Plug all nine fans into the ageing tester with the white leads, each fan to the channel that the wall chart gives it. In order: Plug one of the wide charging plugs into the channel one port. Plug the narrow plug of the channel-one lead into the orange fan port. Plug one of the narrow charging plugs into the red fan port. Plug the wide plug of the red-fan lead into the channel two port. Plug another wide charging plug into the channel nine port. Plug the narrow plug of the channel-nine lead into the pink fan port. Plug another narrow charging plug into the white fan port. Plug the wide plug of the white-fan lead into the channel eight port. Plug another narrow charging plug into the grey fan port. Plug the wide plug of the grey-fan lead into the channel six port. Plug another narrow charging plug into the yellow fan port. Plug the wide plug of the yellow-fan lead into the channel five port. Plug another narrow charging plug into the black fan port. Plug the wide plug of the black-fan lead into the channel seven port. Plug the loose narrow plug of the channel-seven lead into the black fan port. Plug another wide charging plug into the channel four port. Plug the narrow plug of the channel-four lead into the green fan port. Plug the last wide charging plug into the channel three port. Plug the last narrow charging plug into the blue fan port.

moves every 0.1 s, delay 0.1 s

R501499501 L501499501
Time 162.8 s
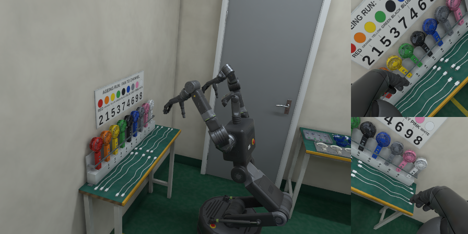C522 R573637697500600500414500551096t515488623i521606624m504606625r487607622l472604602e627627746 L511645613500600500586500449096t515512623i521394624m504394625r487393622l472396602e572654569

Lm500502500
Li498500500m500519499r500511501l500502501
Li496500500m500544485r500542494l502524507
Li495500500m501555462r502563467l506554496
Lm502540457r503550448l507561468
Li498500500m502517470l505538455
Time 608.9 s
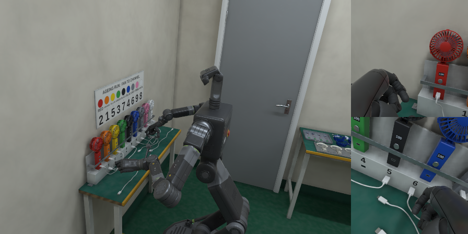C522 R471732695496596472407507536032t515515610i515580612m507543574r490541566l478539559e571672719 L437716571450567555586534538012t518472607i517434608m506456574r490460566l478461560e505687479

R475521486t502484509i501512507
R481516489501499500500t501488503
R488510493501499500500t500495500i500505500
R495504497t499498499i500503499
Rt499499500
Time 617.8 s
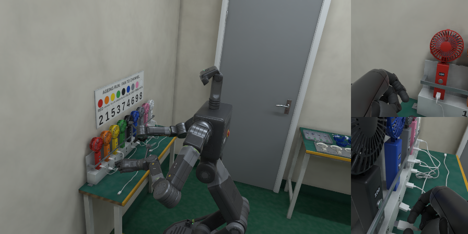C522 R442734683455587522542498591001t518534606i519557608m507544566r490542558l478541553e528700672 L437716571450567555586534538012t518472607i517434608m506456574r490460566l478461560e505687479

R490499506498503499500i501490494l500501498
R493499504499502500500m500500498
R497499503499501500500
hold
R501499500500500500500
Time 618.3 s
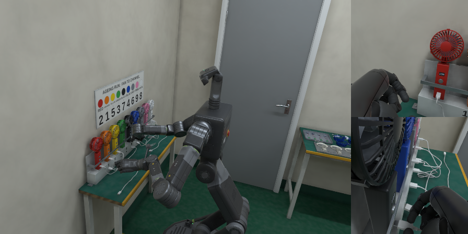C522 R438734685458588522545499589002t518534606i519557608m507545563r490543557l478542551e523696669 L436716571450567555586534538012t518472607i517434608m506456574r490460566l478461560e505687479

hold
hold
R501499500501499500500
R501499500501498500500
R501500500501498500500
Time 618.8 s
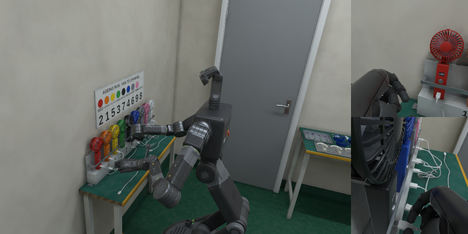C522 R438734685458588523544498590002t518534606i519557608m507545563r490543557l478542551e523696669 L436716571450567555586534538012t518472607i517434608m506456574r490460566l478461560e505687479

R501500500501498500500
R501500500501498500500
R501499501
hold
hold
hold
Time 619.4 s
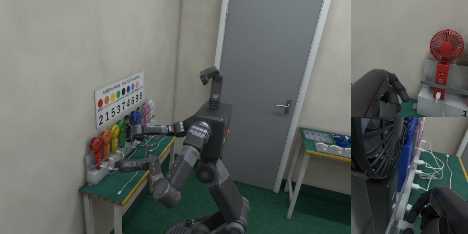C522 R438734685457587523542497591002t518534606i519557608m507545563r490543557l478542551e524697670 L437716571450567555586534538012t518472607i517434608m506456574r490460566l478461560e505687479

R500499501
R499499501
R498499501
R498499502
R498498502
Rt502511495i501488493r500501499
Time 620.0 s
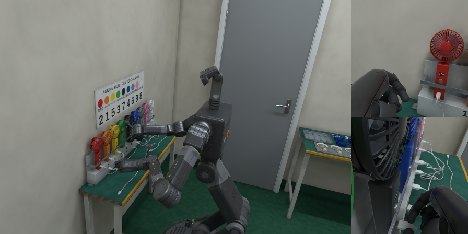C522 R437734685457588523542497591001t517535606i519557609m507545563r490543557l478542551e523696669 L437716571450567555586534538012t518472607i517434608m506456574r490460566l478461560e505687479

Rt503513493i502486491
Rt503515492i503485490
Rt504517491i504483489
Rt504519489i504481487
Rt504520489i504481486
hold
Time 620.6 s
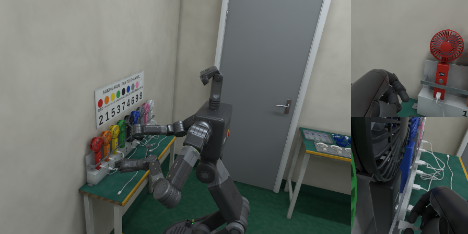C522 R437734685457588523542497591001t517535606i518557609m507545563r490543556l478542551e523696669 L437716571450567555586534538012t518472607i517434608m506456574r490460566l478461560e505687479

R499499501
R498499501499502501500
R497499502498503503500
R496498502497504503500
R495498503497504503500
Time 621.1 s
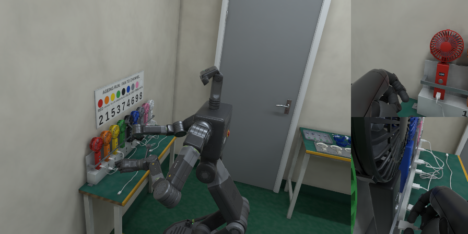C522 R437734685457587523544499590001t517535606i519557609m507545563r490543556l478542551e522696669 L437716571450567555586534538012t518472607i517434608m506456574r490460566l478461560e505687479

R494498503497504503500
R494498504498503503500
R495498503
hold
R496498503500500501500
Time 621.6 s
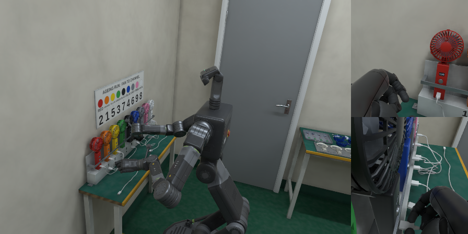C522 R436734685455586522549504587001t516535606i519557609m507545563r490543556l478542551e521696667 L437716571450566555586534538012t518472607i517434608m506456574r490460566l478461560e505687479

hold
hold
R496499503
R495499504500501501500
R494498504500502503500
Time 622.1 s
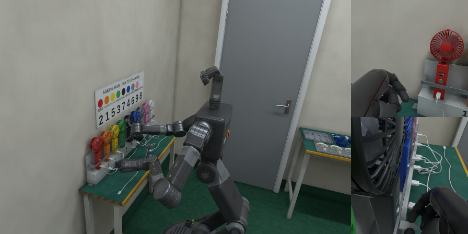C522 R436734685454586522549504587001t516535606i519557609m507545563r490543556l478542551e522696667 L437716571450566555586534538012t518472607i517434608m506456574r490460566l478461560e505687479

R493498505500502504500
R492498505499503504500t504519489i504480486
R492498505499502503500
R493498505500501502500
hold
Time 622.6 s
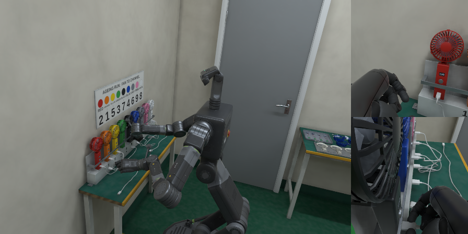C522 R434733686451584523552507585000t514536605i519557609m507545563r490543556l478542551e521695667 L437716571450566555586534538012t518472607i517434608m506456574r490460566l478461560e505687479

hold
R496498503
hold
R497498503
R499498502
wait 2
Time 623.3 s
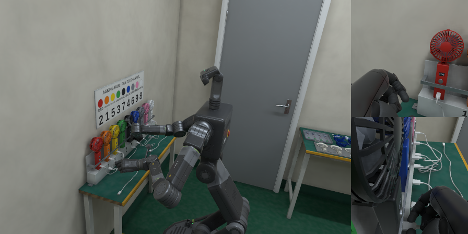C522 R434733686451584523552507585000t514536605i519558609m507545563r490543556l478542551e521696667 L437716571450566555586534538012t518472607i517434608m506456574r490460566l478461560e505687479

hold
R496498503
R495498504
R498498503501498501500
R501498502502496500500
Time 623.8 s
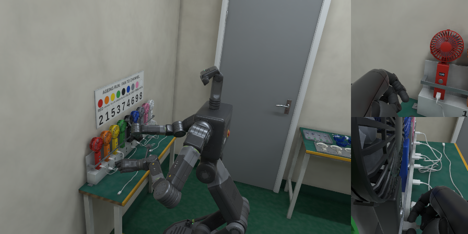C522 R434733686451584523552507585000t514536605i519558609m507545563r490543556l478542551e521695667 L437716571450566555586534538012t518472607i517434608m506456574r490460566l478461560e505687479

R503499501502495500500
R503499501502495499500
hold
R500498501501499500500t504516491i503483488
hold
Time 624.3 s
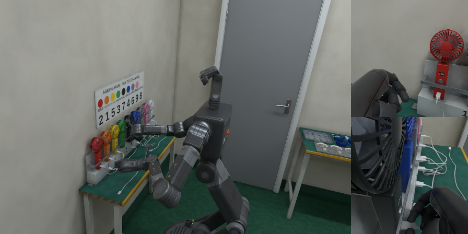C522 R434734686450584522545504589000t515536606i519557609m507545563r490543556l478542551e523697669 L436716571450567555586534538012t518472607i517434608m506456574r490460566l478461560e505687479

Rt505518490i504481487
Rt505520488i504480485
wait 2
Rt504517490i504482487m500500501r500499501l500500501
Rt503508496i502492493m500499505r500498504
Rt503497500i500504498m500498508r500498507l501498505
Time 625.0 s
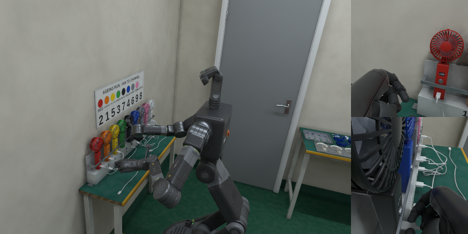C522 R434734686450583522545504589000t515536606i518557609m507545563r490543557l478542551e523697669 L437716571450567555586534538012t518472607i517434608m506456574r490460566l478461560e505687479

Rt502492502i499509499m500500506r500498508l501498507
Rt502491503i499509500m499500506l501498506
Rt501494501m499500505l500499504
Rt500498499i499501500r500500501
Rt500501499i500499500m500500501r500500501
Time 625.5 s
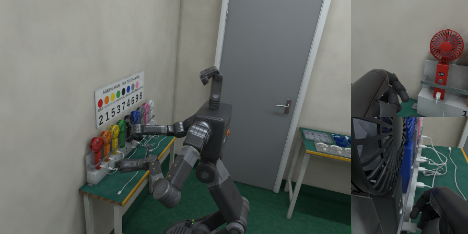C522 R434733686449583522546504589013t518527607i517567608m506543574r490540565l478539559e523697669 L437716571450567555586534538012t518472607i517434608m506456574r490460566l478461560e505687479

R504498500500499500500
R509496498501497501500e509504510
R517493496503493502500
R524490494504489503500
R529489492504486502500
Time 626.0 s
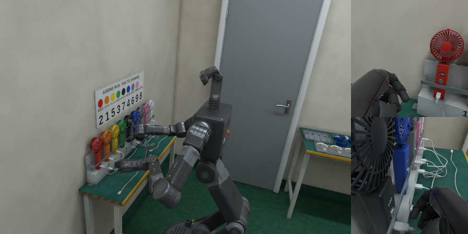C522 R438731684447582521540502592012t518528607i517566608m506543574r490540566l478539560e527699672 L436716571450567555586534538012t518472607i517434608m506456574r490460566l478461560e505687479

R531489491502484500500
R530489492500482498500
R530490493499480497500e533501530
R529493495500480496500e533497531
R528496499500480496500
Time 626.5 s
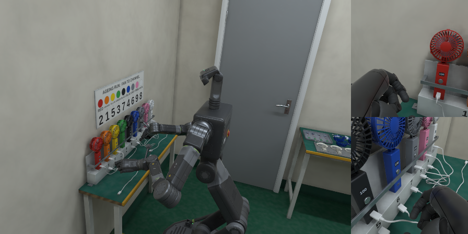C522 R453726679444582506510500600012t518528607i517566608m506543574r490540566l478539560e544704685 L437716571450567555586534538012t518472607i517434608m506456574r490460566l478461560e505687479

R524498503500480495500
R519499506501480494500
R515501507503481494500
R514503509503481494500
R513504511503481493500
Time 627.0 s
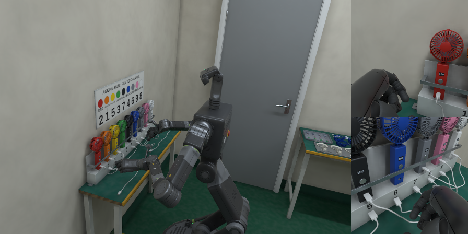C522 R464726680452587491476497597012t518528607i517566608m506543574r490540566l478539560e559700699 L437716571450567555586534538012t518472607i517434608m506456574r490460566l478461560e505687479

R513505512503481493500e521479524
R512506512503481494500
R511507513503481494500
R510510513503481494500
R510514515503481494500
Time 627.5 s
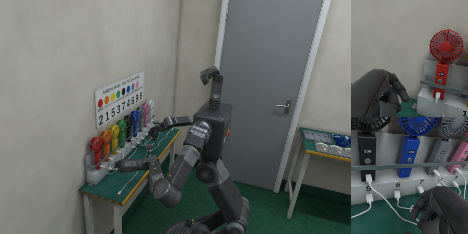C522 R470730686468593482445497583012t518528607i517566608m506543574r490540566l478539560e569690709 L437716571450567555586534538012t518472607i517434608m506456574r490460566l478461560e505687479

R511523517503481494500
R510534519502481495500
R508536517501484496500
R505528513501489498500
R502516507501494499500
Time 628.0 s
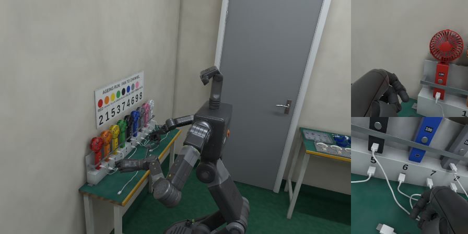C522 R476744694482596478422500563012t518528607i518566608m506543574r490540566l478539560e577684714 L437716571450567555586534538012t518472607i517434608m506456574r490460566l478461560e505687479

R501507503
hold
hold
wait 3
R499499499
hold
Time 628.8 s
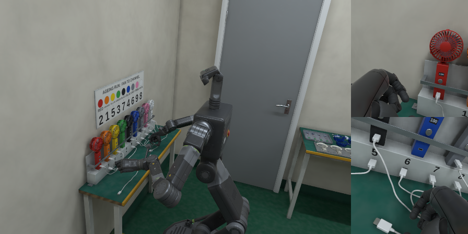C522 R476747695483596478420500560012t518528607i517566608m506543574r490540566l478539560e578684714 L437716571450567555586534538012t518472607i517434608m506456574r490460566l478461560e505687479

hold
hold
R497503497
R495508493500501500500
R492514488500502500500e489511493
R491517487e488513491
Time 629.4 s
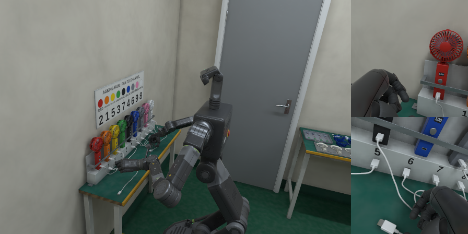C522 R474749693483596478420500561012t518528607i518566608m506543574r490540566l478539560e576685713 L437716571450567555586534538012t518472607i517434608m506456574r490460566l478461560e505687479

R492514489500501500500
R495511493
R498509497500501500500
R499509498
R499508499
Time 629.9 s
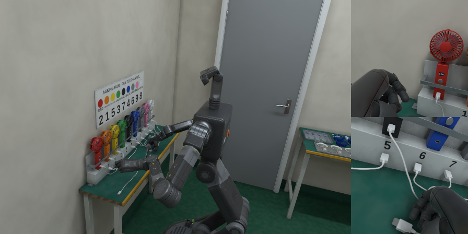C522 R471756689483596478421500562012t518528607i518566608m506543574r490540566l478539560e572691709 L437716571450567555586534538012t518472607i517434608m506456574r490460566l478461560e505687479

R499507499
hold
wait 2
Rt500502500i500497500
Rt500504500i500495500
hold
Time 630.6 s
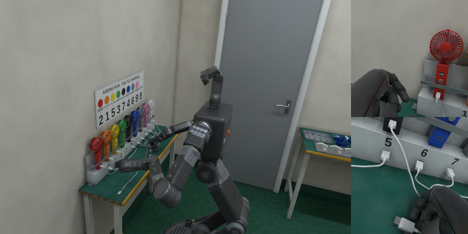C522 R471757689483596479422500562011t517528606i518566608m506543574r490540566l478539560e572692708 L437716571450567555586534538012t518472607i517434608m506456574r490460566l478461560e505687479

Ri501495500
Rt500503500i501495500
Rt500502501
Rt500499500i500499500
Rt500502499i500497498m500500498r500500498l501500499
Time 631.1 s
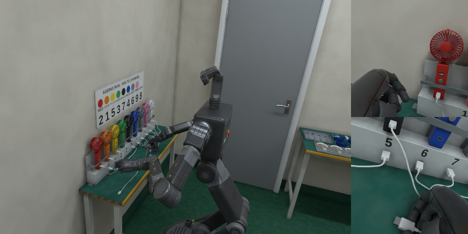C522 R471757689483596479422500562005t518532606i519560608m506543574r490540566l478539560e572692708 L437716571450567555586534538012t518472607i517434608m506456574r490460566l478461560e505687479

Rt500505498i500495497m500500497r500500497l501501497
Ri501495497m500500497
R501502500t500506498i501493498m500500497r500500497l501500497
R501497500m500500497r500500497l501500498
R501491500i501493497m500500497l500500498
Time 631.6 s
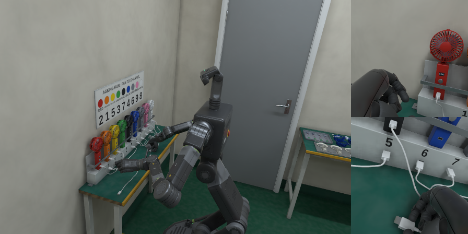C522 R471757689483596479422500562004t518533606i518560608m506543570r490540562l479539556e572692708 L437716571450567555586534538012t518472607i517434608m506456574r490460566l478461560e505687479

R499486499m500500497r500500497l500500498
R498484497500502501500t500503498i501495497m500500497l500500498
R498485492499507502500t500501499i501497498m500500497r500501497l500501498
R497487488499513504500m500501498r500501499
R492489484499517505500m500501500r500502499
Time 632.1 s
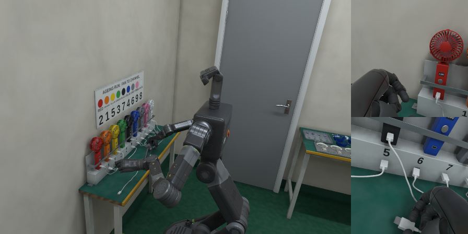C522 R471751687480596479426499567004t518533606i518560608m506543565r490541558l479540553e572691709 L437716571450567555586534538012t518472607i517434608m506456574r490460566l478461560e505687479

R489491481499519505500t500502499i500496498
R488494482499520506500e484521478
R490497485499520506500
R490498487499519506500t500501499
R489499487499519506500
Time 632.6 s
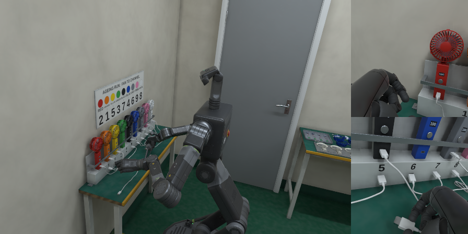C522 R465748679464592486452494588004t518533606i518560608m506544565r490542558l478541553e566701699 L437716571450567555586534538012t518472607i517434608m506456574r490460566l478461560e505687479

R487499487499520506500r500500501l500500501
R486499486499520505500
R485500486499520505500t500502499
R485500486500520506500t500501499e475510468
R486500487500519506500
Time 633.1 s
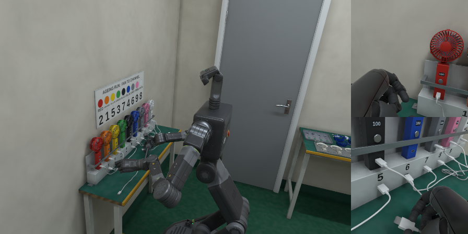C522 R458747672453588499485493599004t518533606i518560608m506544565r490542559l478541553e556710684 L437716571450567555586534538012t518472607i517434608m506456574r490460566l478461560e505687479

R486499487499519506500
R487501488499519506500m500500501
R486501489499519506500
R484502491499517505500
R480502491499514504500
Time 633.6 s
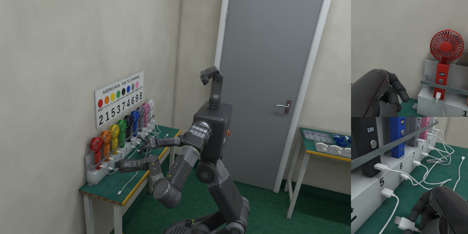C522 R450748667446583515519495598004t518533606i518560608m506544566r490542559l478541553e544713667 L437716571450567555586534538012t518472607i517434608m506456574r490460566l478461560e505687479

R475505492500511503500
R472507494500509502500e466482479
R475506496499507502500e468479487
R481504499499505502500t500502499i501495498m500500499r500500499l501500499e475481492
R490502500t500503499m500500498r500501498l500501499e486489496
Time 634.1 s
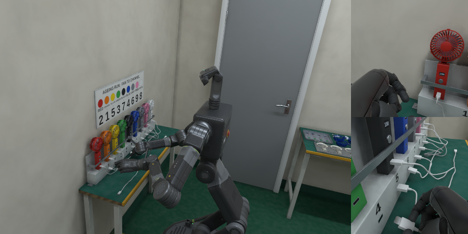C522 R437751664446581524536497593004t518533606i518560608m506544566r490542559l478541553e529706655 L436716571450567555586534538012t518472607i517434608m506456574r490460566l478461560e505687479

R497500501500501500500t500504498i501494497l500501498
R501499500t500503498m500501498r499501498
Rt500501499i501496498
Rm500500501r500499501l501500501
hold
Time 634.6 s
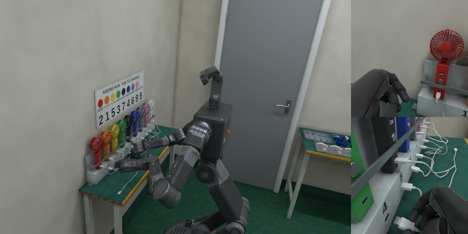C522 R436751664446581524537497593005t518533606i518560608m506545563r490543556l478542551e525703654 L437716571450567555586534538012t518472607i517434608m506456574r490460566l478461560e505687479

Rm500499502l501499501
R501499502
hold
hold
hold
R498500502499501501500m500500501r500500501l500500501
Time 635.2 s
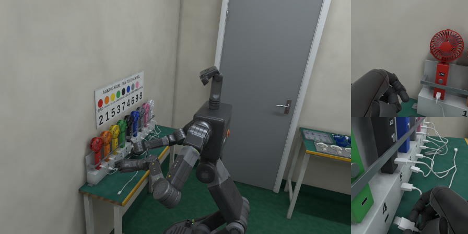C522 R436751664446581524537497593004t518533606i518560608m506544566r490542558l479541553e525703654 L437716571450567555586534538012t518472607i517434608m506456574r490460566l478461560e505687479

R495501503i500497499e493493500
R493500504499501501500t499500500m500500502r500500502e491491501
R494500503l500500501e492492501
R497500502i501497498
hold
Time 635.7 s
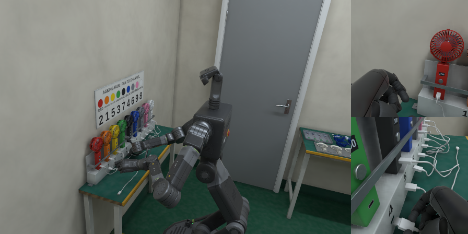C522 R433752665445580524539499592005t517532606i518560608m506544567r490542560l478541554e522701654 L436716571450567555586534538012t518472607i517434608m506456574r490460566l478461560e505687479

hold
hold
R500498501
R499498502e497496503
Re495495504
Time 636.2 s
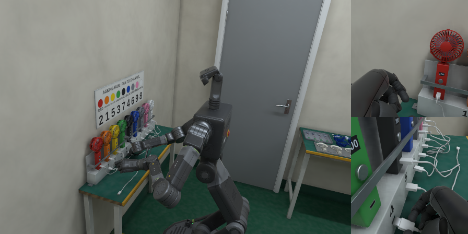C522 R433752665445580524539499592005t517532606i519560608m506544568r490542560l478541554e522700654 L437716571450567555586534538012t518472607i517434608m506456574r490460566l478461560e505687479

R499498502
R500496501
R501493500e497496506
R501492500e497495508
R500492501e497495507
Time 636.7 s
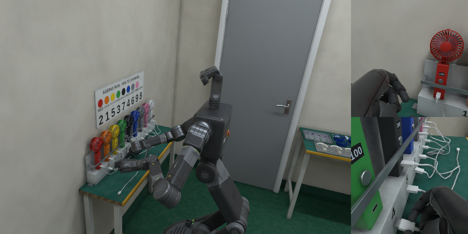C522 R432750665445580524539499592005t517532606i519560608m506544568r490542560l478541554e520698658 L437716571450567555586534538012t518472607i517434608m506456574r490460566l478461560e505687479

Rt501502499i500497499e498497503
hold
hold
Rt501503499i501496498m500500501l501500501
Rt501506498i501493497m501500500l501500500
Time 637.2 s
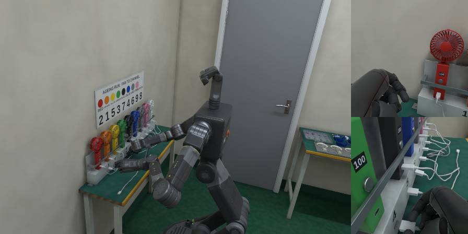C522 R432749665445580524539499592004t517533606i518560608m506544568r490542560l478541554e520697658 L437716571450567555586534538012t518472607i517434608m506456574r490460566l478461560e505687479

R500499501499502501500t501509496i502490495m500500498r500500498l500500499
R498499501497503501500m500500497l500500498e496495500
R497499502496503501500i502490495m500500497r500501497
R496499503497503501500t501511495i502488494m500501497l500501498e494492501
R496499503497503501500t502513493i502486492r499501498e494492500
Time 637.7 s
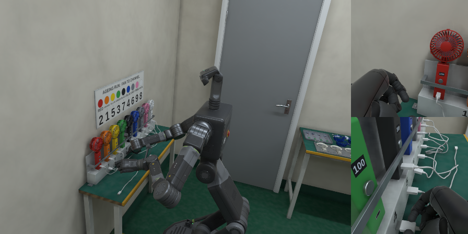C522 R432749666445581523542502591004t517533606i519560608m507544565r490542558l479541553e519696658 L437716571450567555586534538012t518472607i517434608m506456574r490460566l478461560e505687479

R495499502497502502500t503515492i503484491e493493499
R495499502498501501500t503517491i502483489
Rt504518490i502481488
Rt505519489i504480487l500500499
hold
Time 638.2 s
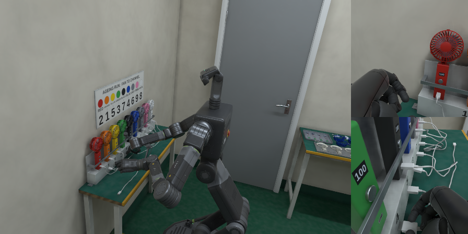C522 R431748666445580522544506589004t514534606i518560609m506545563r489543556l478542551e517694659 L437716571450566555586534538012t518472607i517434608m506456574r490460566l478461560e505687479

hold
R496500502500501500500
R495500503e494493497
R494499503500501500500e492491497
R493499504500501500500e492490496
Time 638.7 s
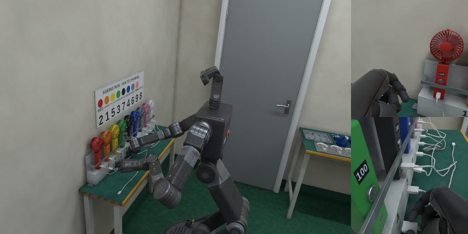C522 R431749666445581523545505589004t514534606i518560609m506545563r489543556l478542551e516693658 L437716571450566555586534538012t518472607i517434608m506456574r490460566l478461560e505687479

R492499504e492491494
R492499504501501500500e492491493
R493499504
hold
hold
